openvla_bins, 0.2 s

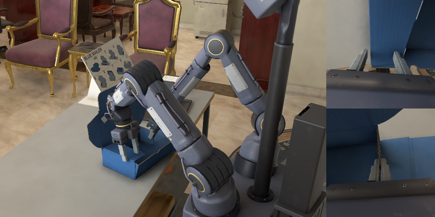R -49 120 1791, -38 68 63, 60 -34 72, 2. L -125 176 1580, 16 92 36, 59 -38 71, 58. Base. Camera 945, 2 -90 -44

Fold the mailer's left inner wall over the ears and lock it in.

128 128 128 128 128 128 0 128 128 128 128 128 128 135 128 128 128
